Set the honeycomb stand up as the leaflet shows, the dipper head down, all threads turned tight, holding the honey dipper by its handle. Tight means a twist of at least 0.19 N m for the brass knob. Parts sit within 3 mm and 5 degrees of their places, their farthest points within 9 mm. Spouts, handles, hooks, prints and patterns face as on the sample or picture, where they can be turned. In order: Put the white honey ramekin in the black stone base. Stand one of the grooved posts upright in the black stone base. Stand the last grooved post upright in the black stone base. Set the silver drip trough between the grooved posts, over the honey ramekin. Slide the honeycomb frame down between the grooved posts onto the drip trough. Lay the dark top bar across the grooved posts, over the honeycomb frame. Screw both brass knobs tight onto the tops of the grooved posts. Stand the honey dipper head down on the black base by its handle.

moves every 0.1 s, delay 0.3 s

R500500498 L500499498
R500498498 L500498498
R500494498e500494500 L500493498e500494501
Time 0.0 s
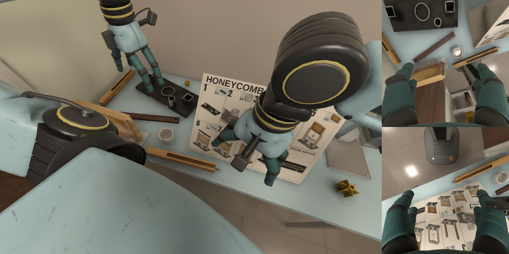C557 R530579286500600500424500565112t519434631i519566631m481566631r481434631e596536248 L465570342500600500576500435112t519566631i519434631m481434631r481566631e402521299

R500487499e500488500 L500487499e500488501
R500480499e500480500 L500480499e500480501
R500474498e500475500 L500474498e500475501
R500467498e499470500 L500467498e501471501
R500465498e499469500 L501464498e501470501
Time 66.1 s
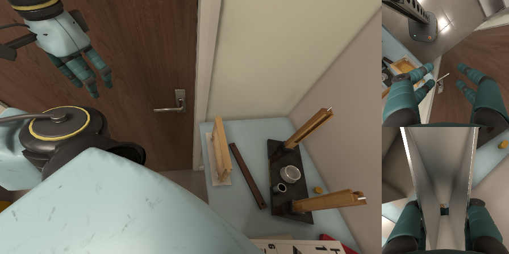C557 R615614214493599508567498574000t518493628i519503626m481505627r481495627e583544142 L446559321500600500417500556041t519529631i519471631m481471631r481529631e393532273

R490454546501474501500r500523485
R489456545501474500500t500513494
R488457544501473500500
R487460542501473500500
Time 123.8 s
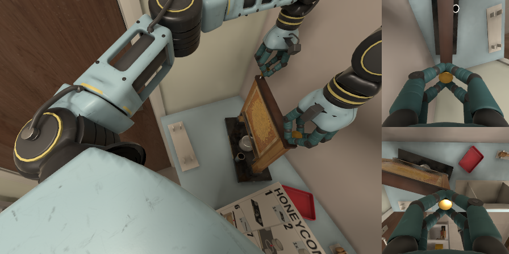C557 R566584300501600500536499407000t519495630i519506631m481506630r481494630e606545237 L564583364500600500400500496000t519505630i519494631m481495631r481506631e494535333

hold
hold
hold
L499499499
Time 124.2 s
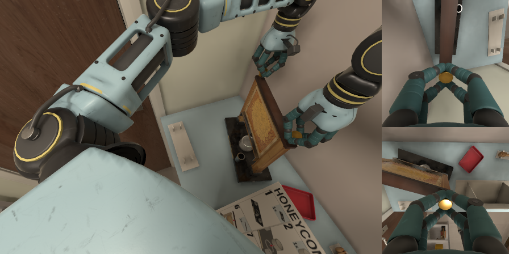C557 R566584300501600500536499407000t519495630i519506631m481506630r481494630e606545237 L563584364500600500401500490000t519505630i519494631m481495631r481506631e492536334

hold
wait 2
R499501499 L499500498501500499500
R500502499 L498501497
R500503498 L498503498
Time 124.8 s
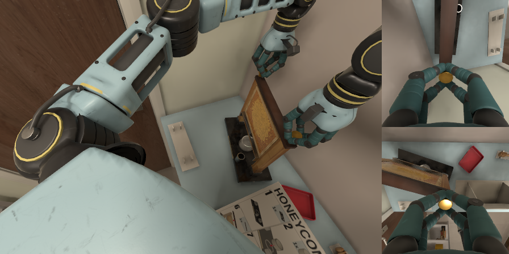C557 R566584300501600500536499407000t519495630i519506631m481506630r481494630e606545237 L563584364500600500401500490000t519505630i519494631m481495631r481506631e492536334

R500503498 L498503498
R499504498 L499504498
R499504499500500501500 L499504498
hold
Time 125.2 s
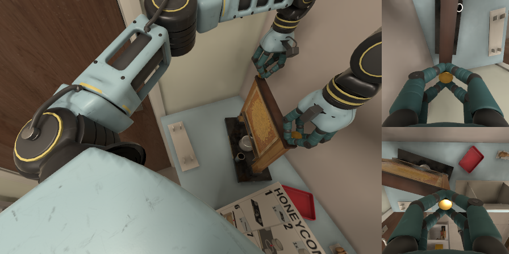C557 R566585300501600500536500407000t519495630i519506631m481506630r481494630e606545237 L563585364501600500401501490000t519505630i519494631m481495631r481506631e491536334

R500505500500503501500 L500505499500504501500
R500504499500522500500e501498498 L500505499500522501500
R500504499500545500500e501497498 L500504499500543501500
R500503499500562500500e500495499 L499504500500559500500
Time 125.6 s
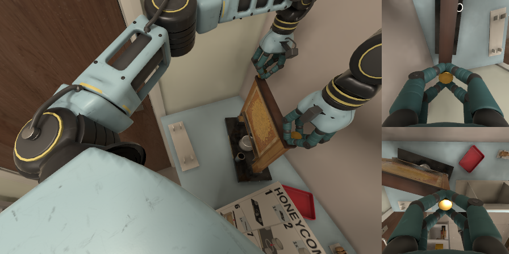C557 R566585300500600500535500406000t519495630i519506631m481506630r481495630e606546237 L563585365501600501400501490000t519505630i519495631m481496631r481506631e492536335

R499501500500571500500 L499503500500567500500
R499501500500574500500 L499503500501570500500
R499501500500574500500 L499503499501571501500
R500501499500574500500e500495499 L500503499501572501500
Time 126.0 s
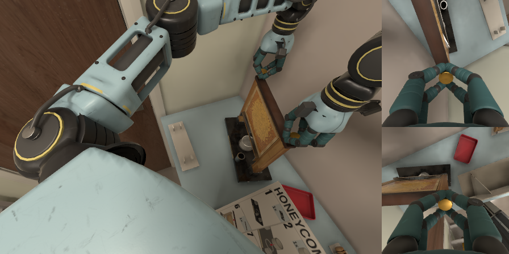C557 R567586300500600500480500402000t519495630i519506631m481506630r481495630e606545237 L563586365501600500409501542000t519505630i519495631m481496631r481507631e492537335

R500501499500575500500 L500503499501572501500
R500500499500575500500 L500503499500572501500
R500500499500575500500 L499503499500572501500
R499500499500575500500e499495500 L499501499501572500500
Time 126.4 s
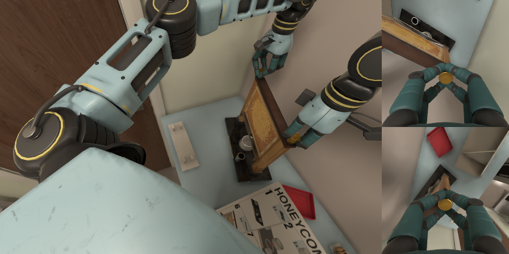C557 R566586300500600500421500439000t519495630i519506631m481506630r481495630e606544236 L563585365501600501456500590000t519505630i519495631m481496631r481507631e492537335

R499501499500575500500 L499501498501572500500
R499501499500575500500 L499501499501571500500
R500500499500575501500e499494500 L499501499501571500500
R500500499500575501500 L499501499501571500500
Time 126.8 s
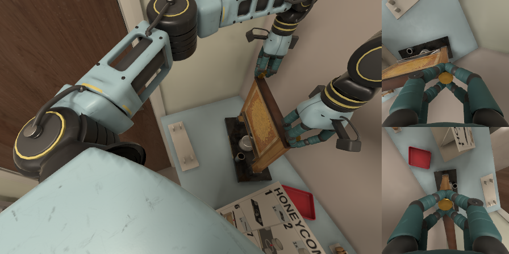C557 R566586300501600500404500527000t519495630i519506631m481506630r481495630e606542236 L563586364501600500542499591000t519505630i519495631m481496631r481507631e492539335

R500500499500575501500 L499501499501572500500
R500500499500575500500e499493499 L499501499501572501500
R499500499500575500500 L499501499501572501500
R499500499500574500500 L499500499501571501500
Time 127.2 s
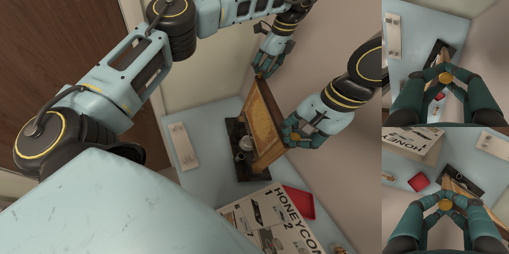C557 R566586300500600500446500584000t519495630i519506631m481506630r481495630e606540235 L563586364501600500590499545000t519505630i519494631m481496631r481507631e492539335

R499500499500574500500e499492499 L499500498500571500500e502498498
R500500499500575500500 L499500498500571500500
R500500499500575500500 L499500498501572500500
R499500499501575500500 L499500498501571500500
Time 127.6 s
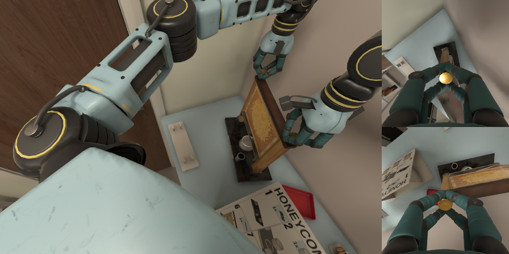C557 R566586300500600500524500597000t519495630i519506631m481506630r481495630e606538235 L563586364501600501595500468000t519505630i519494631m481496631r481507631e492540335

R500500499501575500500e498491499 L499500498501571500500
R500500499501575500500 L499500498500571500500
R500500499500575500500 L499500498500571500500
R499500499500575500500 L499500498501571500500
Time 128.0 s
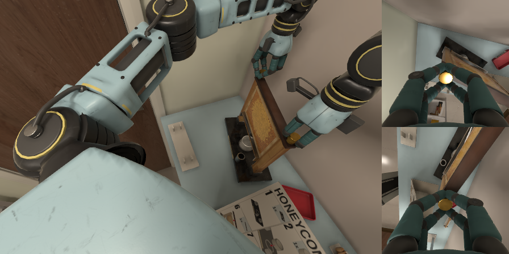C557 R566586300500600500588500548000t519495630i519506631m481506630r481495630e605536234 L563586364501600501545500411000t519505630i519494631m481496631r481507631e491539335

R499500499500571500500e497491500 L499500498501571500500
R499500499500552500500 L499500499501571500500
L499500499500568501500
L499500499500550500500
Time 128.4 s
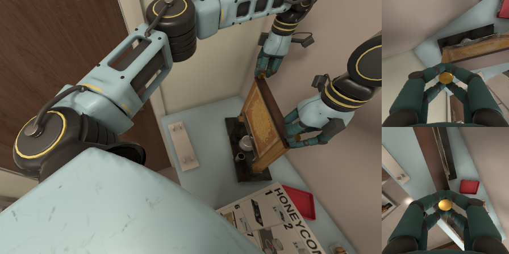C557 R566586300500600500591500459000t519495630i519506631m481506630r481495630e605532234 L563586364501600501460501408000t519505630i519494631m481496631r481507631e491540335

hold
L499500499500512500500
hold
hold
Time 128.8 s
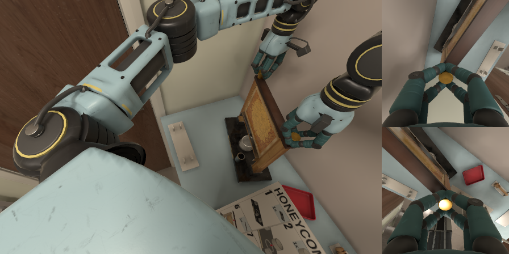C557 R566586300500600500578500438000t519495630i519506631m481506630r481495630e604531234 L563586364501600500416501445000t519505630i519494631m481496631r481507631e492540335

hold
Li500520489m500518490r500482490
R499500499501499500500t500506497i500488494m500489494r500511494 L499500498500499500500t499494497i500513493m500512494r500488494
R499500499501497500500t500497499i500500498m500501498r500499498 L499500498500497500500t499503499i500500497m500499498r500500498
R499500499501492500500t500490501i500509501m500509501r500491501 L499499498500491500500t499510501i500491500m500490501r500508501
R500500499500473500500t499490501i500510501m500510501r500490501 L499499498500473500500t500510501i500490500m500489501r500509501
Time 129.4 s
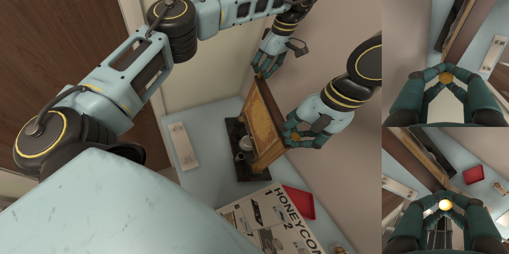C557 R566586300500600500578500438000t519495630i519506631m481506630r481495630e604531234 L563586364501600500413501450000t519505630i519494631m481496631r481507631e492540335

R500500499500453500500t499492501i500510501m500509501r500490501 L499499498500453500500t500509501i500490501m500489501r500508501
R500500499500438500500r500494501e501508503 L499499499500439500500t500503500m500492500r500504500
R499500499500430500500t500499500i500502500m500502500r500498500 L499499499500431500500i500498500m500497500
R499499499500427500500 L499499498500429500500m500501500
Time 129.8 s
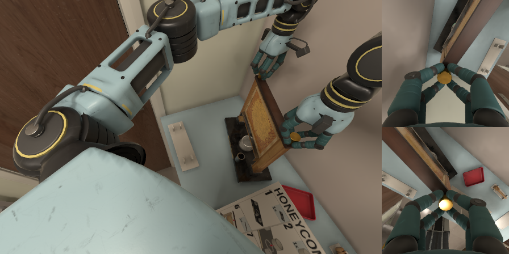C557 R566586300500600500587500451011t519486631i519513631m481513631r481487631e605532234 L563586364500600500423500437011t519515631i519487631m481488631r481513631e492540335

R499499499500426500500i500499500m500499500 L498499498500428499500i500501500m500501500
R499500499501426500500e501508502 L498500498500428499500m500501500
R499500499501426500500 L498500499500427499500
R499500499500426500500 L499500499500427500500
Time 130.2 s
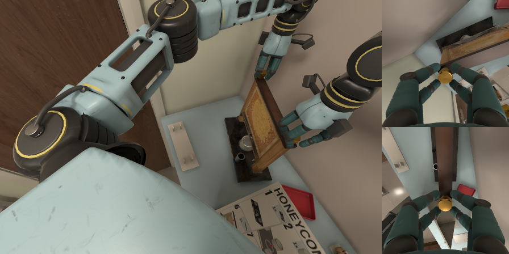C557 R566586300500600500597500524017t518484631i519517631m481516631r481484631e605535234 L563586364500600500486500401017t519516631i519483631m481484631r481516631e492540335

R500499498500426500500 L499499499500427500500
R500499498500426500500e501506501 L499499498500427500500
R500500499500426500500 L499499498500427500500
R499500499500426500500 L499500498500427500500
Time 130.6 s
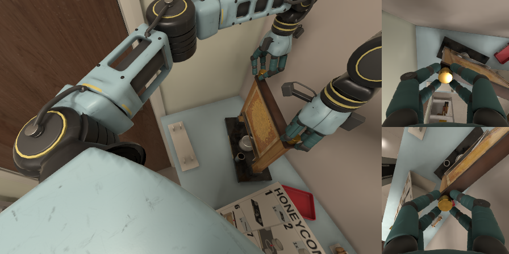C557 R566586300500600500549500587016t518484631i519516631m481516631r481484631e606538235 L563586364500600500561500421016t519516631i519484631m481484631r481516631e492540335

R499500499500426500500 L499500498500428500500
R499500499500426500500e500507502 L499500499500428500500
R499499499501426500500 L499499499500428500500
R499500499501426500500 L499499498500427500500e502497497
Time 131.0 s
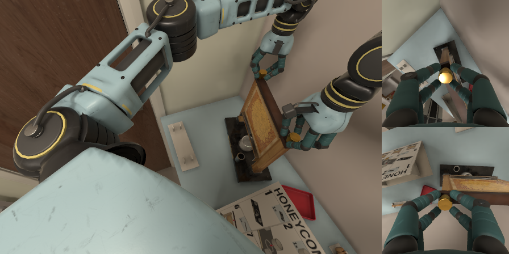C557 R566586300500600500480500598016t518484631i519516631m481516631r481484631e606539235 L563586364500600500598500479016t519516631i519484631m481484631r481516631e492539335

R499500499501426500500 L498499498500427499500
R499500499500426499500 L498499498500427499500
R499499499500426499500e500504501 L499499499500427499500
R499500499500426499500 L499500499500427500500
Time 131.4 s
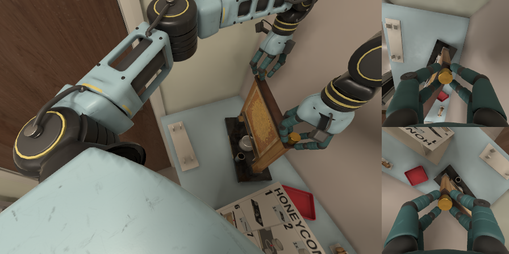C557 R566586300499600500415499553016t518484631i519516631m481516631r481484631e606541235 L563586364500600500583500555016t519516631i519484631m481484631r481516631e492539335

R500499499500426500500 L499500499499427500500
R500499498500426500500 L499500498499428500500
R500499498501426500500e500504501 L499499498500428500500
R499500498501426500500 L499499498500428500500
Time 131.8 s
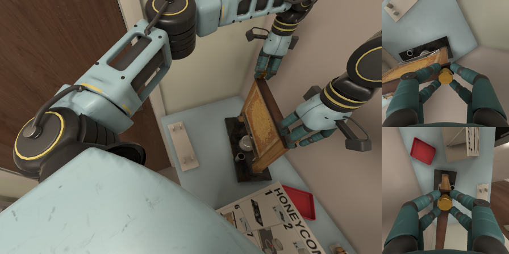C557 R566586300500600500407500465016t518484631i519516631m481516631r481484631e606544236 L563586364500600501508499600016t519516631i519484631m481484631r481516631e492538335

R499500499501426500500 L498499498500427500500
R499500499500426500500 L498499498500427499500
R499499499500430499500e499502502 L498499499500431499500
R499500499500449499500 L499500499500449499500
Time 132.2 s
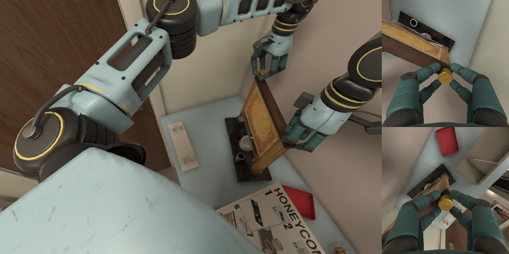C557 R566586300500600500453500412016t518484631i519516631m481516631r481484631e606545236 L563586364500600500442500582016t519516631i519484631m481484631r481516631e492537335

R499500499500470500500
hold
L499499498
L499499498500499500500
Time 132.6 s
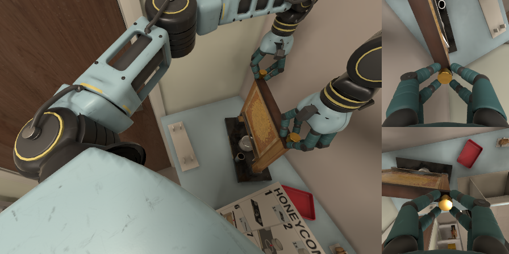C557 R566586300500600500530500404016t518484631i519516631m481516631r481484631e606546236 L563587364500600501401500517016t519516631i519484631m481484631r481516631e491537335

hold
Rt500505500i500495500m500496500r500504500 Lt500496500i500505500m500505500r500496500
L499500499
R499501499501501500500t500505500i500495500m500496500r500504500 L499501499t500496500i500505500m500505500r500496500
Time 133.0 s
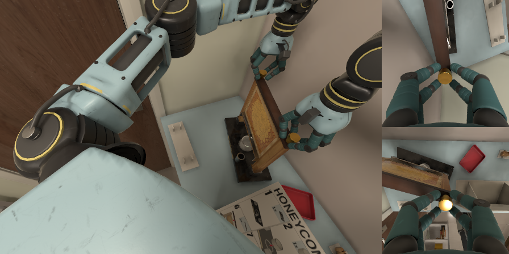C557 R566587300500600500536500407016t518484631i519516631m481516631r481484631e606546237 L563587364500600501401500511016t519516631i519484631m481484631r481516631e491537335

Rt500505500i500495500m500496500r500504500 L499501499500501500500t500496500i500505500m500505500r500496500
Rt500505500i500495500m500496500r500504500 L499501498t500496500i500505500m500505500r500496500
R500501498500501500500t500505500i500495500m500496500r500504500 L499501498t500496500i500505500m500505500r500496500
R499501499500502500500t501500500i500495500m500501500r500504500 L498501498500502500500t500495500i500505500m500500499r500495500
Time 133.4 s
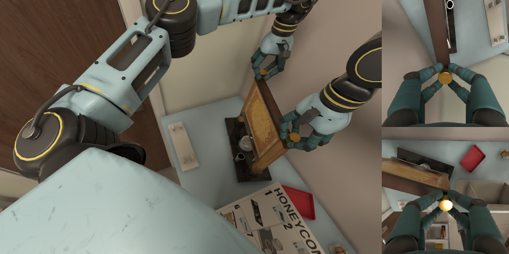C557 R566587300500600500536500407004t518490631i519511631m481511631r481488631e606546236 L563587364500600500401500511006t519511631i519489631m481489631r481512631e491537335

R499502499500508500500t500502499i500496498m500496498r500503499 L498501499500508500500t500501500m500499500r500495500
R499502499500517500500t500507496i500489494m500489495r500510495 L498501499500517500500t500499499i500502499m500503499r500498499
R500501499500534500500t500512494i500483490m500482491r500516491 L499501499500534500500t500495497i500509495m500511496r500492496
R500500499499551500500t500512494i500482490m500482491r500517491 L499501499500551500500t500490495i500516491m500517492r500485492
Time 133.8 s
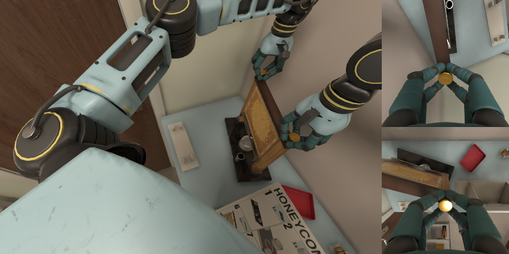C557 R566587300500600500533501406000t519492631i519507632m481510631r481491631e606547236 L563587364500600500401500514000t519508631i519492632m481490631r481509632e491537335

R500500499499564500500e500495499 L499501499500563500500t500488495i500520489m500520490r500481490
R499500499500570500500 L499500499501568500500m500517491
R499500499500572500500 L498500499501570500500
R499499499500573500500 L498500499501571501500
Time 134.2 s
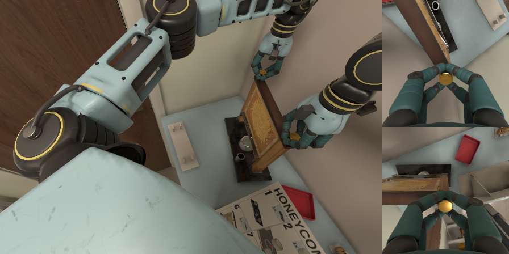C557 R566587300499600500496500400000t519494630i519505630m481506629r481494629e606547236 L563587364501600500413500549000t519506630i519494631m481495630r481507631e491537335

R499499499500573500500e500495499 L499500499501572501500t499490495
R500500499500573500500 L499500499500572501500
R499500499500573500500 L499499498500572500500
R499499499500573500500 L499499498500571500500
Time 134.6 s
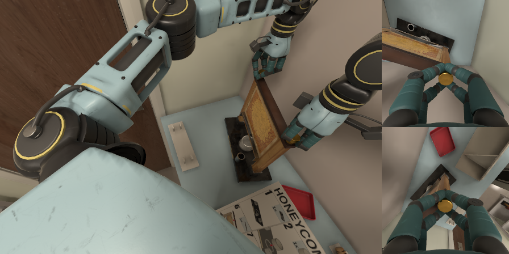C557 R566587300500600500426500432000t519494630i519505630m481506629r481494629e606545236 L563587364500600500471500596000t519505630i519494631m481496630r481507631e491538335

R499499499500573500500e499494500 L499499499500571500500
R499499499500573501500 L499499499501571500500
R500499499500573501500 L499499499501572500500e502498498
R500499499500573501500 L498499498501572500500
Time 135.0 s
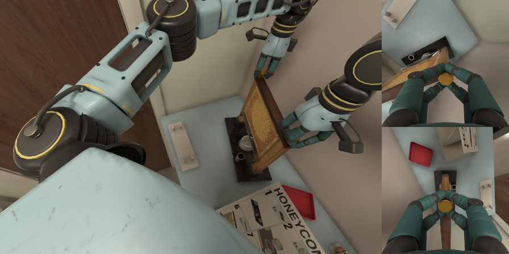C557 R566587300500600500400500506000t519494630i519505630m481506629r481494629e606544236 L563587364500600500548500588000t519505630i519494631m481496630r481507631e491539335

R500499499500573500500 L498499498500572500500
R499499499500573500500e499494500 L499499498500572500500
R499499499500573500500 L499499499500572500500
R499499499500573500500 L499499498500571500500
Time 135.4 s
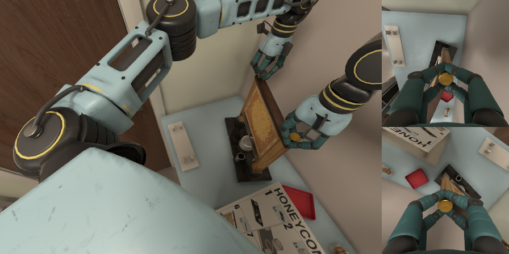C557 R566587300500600500443500582000t519494630i519505630m481506629r481494629e606542235 L563587364500600501598500518000t519505630i519494631m481496630r481507631e491539335

R499499499500573500500e499492499 L499499498500571500500
R499499499500573500500 L499499498501571500500
R499499498500573500500 L499499498501572500500
R499499498500573500500 L498499498500572500500
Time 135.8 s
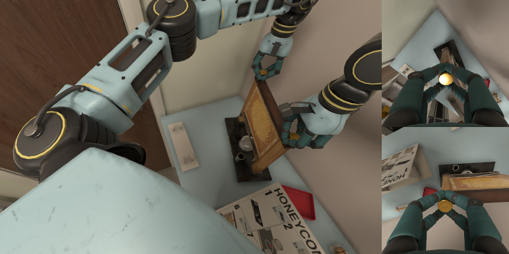C557 R566587300500600500519500598000t519494630i519505630m481506629r481494629e606540235 L563587364500600500582500443000t519505630i519494631m481496630r481507631e491539335

R500499498500573500500e499492498 L498499498500572500500
R500499499500573500500 L499499498500572500500
R499499499500573500500 L499499498500572500500
R499499499500573500500 L499499498500572500500
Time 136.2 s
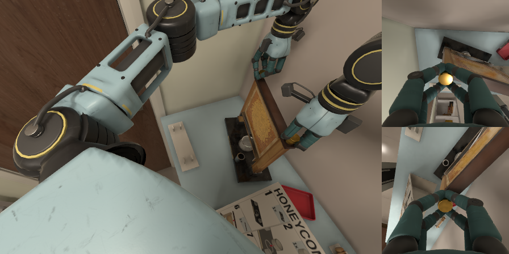C557 R566587300500600500584500554000t519494630i519505630m481506629r481494629e606537234 L563588364500600500518500402000t519505630i519494631m481496630r481507631e491540335

R499499499500573500500e498491499 L499499498500571500500
R499499498500570500500 L499499498501568500500
R499499499500551500500 L498499498501550500500
L498499498
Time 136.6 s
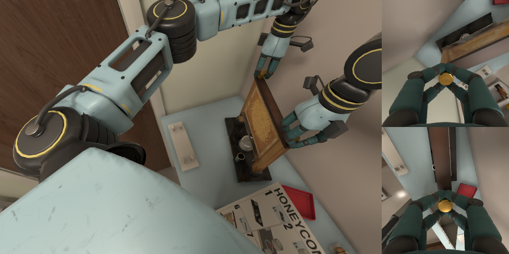C557 R566587300500600500597500477000t519494630i519505630m481506629r481494629e605535234 L563587364501600500443500418000t519505630i519494631m481496630r481507631e491541335

R499499499500512500500
hold
hold
hold
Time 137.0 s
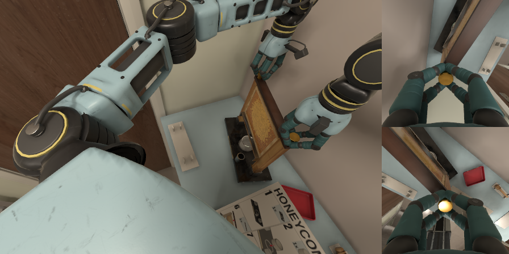C557 R566587300499600500579500438000t519494630i519505630m481506629r481494629e605533234 L563587364501600501414501449000t519505630i519494631m481496630r481507631e491541336

R499498499i500484491 Li500518490
R499498499500499500500t499506497i500490494m500491495r500509495 L498498498500499500500t499495498i500512494m500510495r500488494
R499497499500497500500t499497500i500501499m500501500r500499500 L498497498500497500500t499504500i500500498m500498499r500500498
R499496499500491500500t499491501i500509501m500509502r500491502 L498496498500491500500t499510501i500491500m500490501r500508500
R499496498501473500500t500491501i500510501m500510502r500490502 L499496498500473500500t500510501i500490500m500488501r500509500
R499497498501453499500t500492501i500510501m500510501r500490501 L499497498500453500500t500509501i500490501m500489501r500509501
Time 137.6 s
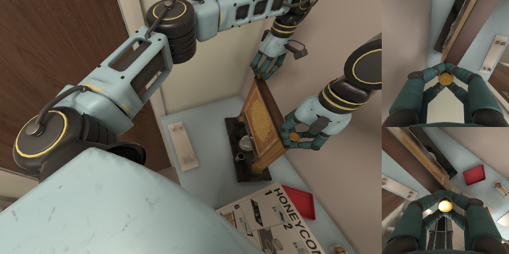C557 R566587300499600500578500437000t519494630i519505630m481506629r481494629e605533234 L563587364501600500414501450000t519505630i519494631m481496630r481507631e491541336

R500499498500437499500t500497501m500506501r500495501e501507502 L499499499500438500500t500503501r500504501
R500500499500430500500t500499500i500502500m500501500r500499500 L499500499500430500500i500499500m500499500
R500500499500427500500i500499500 L499500499500427500500t500499500
R499500499500427500500e501508502 L499499499500426499500r500499500
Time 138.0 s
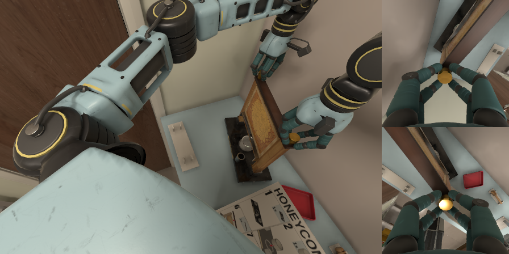C557 R566586300500600500594500466015t519484631i519516631m481516631r481484631e605535234 L563587364500600500434500425016t519517631i519484631m481484631r481516631e492541335

R499500499500426500500 L499499498500426499500i500501500
R499500499500426500500 L499499498500426499500
R499500499500426500500e501507501 L499499498500426500500
R500500499501426500500 L499499499500426500500
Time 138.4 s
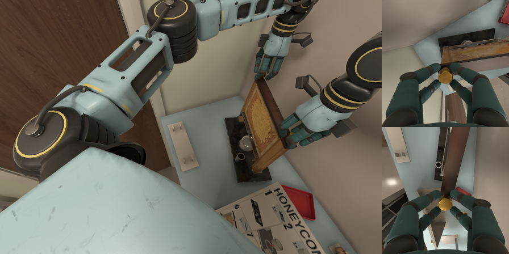C557 R566587300500600500590500543016t519484631i519516631m481516631r481484631e606537234 L563587364500600500508500400016t519516631i519484631m481484631r481516631e491540335

R500499499501426500500 L499499499500426500500
R500499499500426500500 L499499498500426500500
R499499498500426500500e500506502 L499499498500426500500
R499500499500426500500 L498500498500426500500
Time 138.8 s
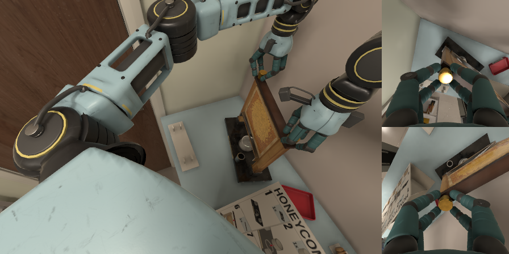C557 R566587300500600500530500595015t519484631i519516631m481516631r481484631e606539235 L563587364500600500578500437016t519516631i519484631m481484631r481516631e492540335

R499500499500426500500 L498500499500426499500e501496499
R499500499500426500500 L498500499500426499500
R499499499500426499500e500504501 L499499499500426500500
R499499499501426500500 L499499498500426500500
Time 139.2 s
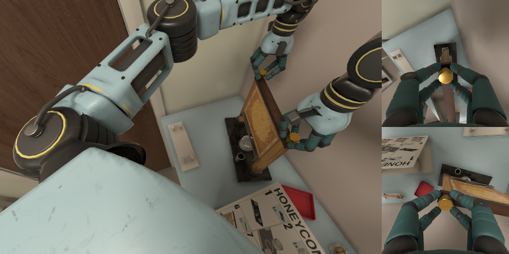C557 R566586300499600500452500587015t519484631i519516631m481516631r481484631e606541235 L563587364500600500599500514016t519516631i519484631m481484631r481516631e492539335

R499499499501426500500 L499499498500426500500
R500500498500426500500 L499499498500426500500
R500500498500426499500e500504501 L499499498500426500500
R499500499500426499500 L499500498500426500500
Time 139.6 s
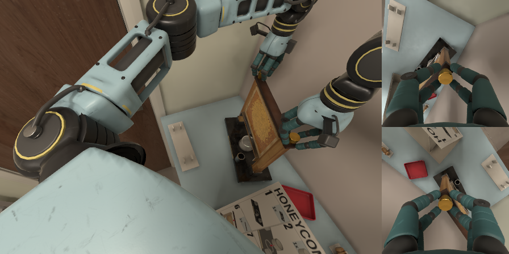C557 R566586300499600500403499525015t519484631i519516631m481516631r481484631e606543236 L563587364500600500558500581016t519516631i519484631m481484631r481516631e491538335

R499500499501426500500 L499500499500426499500
R499500499500426500500 L498500499500426499500
R499499499500426500500e499504502 L498499499500426499500
R499499499501426500500 L499499498499426499500
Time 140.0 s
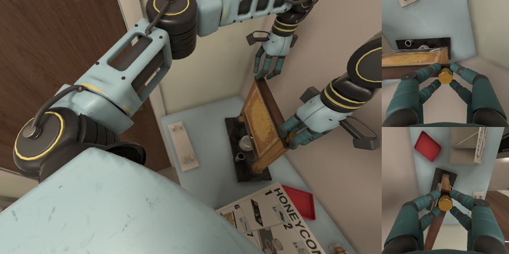C557 R566587300500600500416500446015t519484631i519516631m481516631r481484631e606545236 L563587364500600501481499598016t519516631i519484631m481484631r481516631e492537335

R499499499501426500500 L499499498499426500500
R499499499501429500500e499502502 L499499498500430500500
R500500498500448500500 L499499499500448500500
L499499499
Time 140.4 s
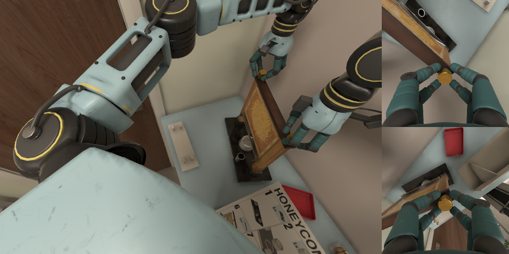C557 R566586300499600500481500402015t519484631i519516631m481516631r481484631e606546236 L563586364500600501415500553016t519516631i519484631m481484631r481516631e491537335

hold
R499500499
hold
hold
